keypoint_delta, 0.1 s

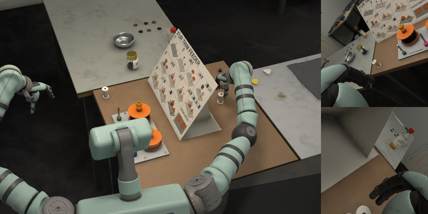R 261 1363 1562, -1 100 0, -44 0 90, 46, tips 13 10 104, 18 69 105, 3 69 105. L -423 1176 1280, 0 100 -1, -54 0 -84, 81, tips 13 11 103, 18 -89 104, 4 -89 106. Base. Camera 1428, 0 68 73, 100 0 0

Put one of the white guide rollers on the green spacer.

R501518502503500495499500503t500500500i500500500m500500500 L500500500t500500500i500501500m500500500 B500500500
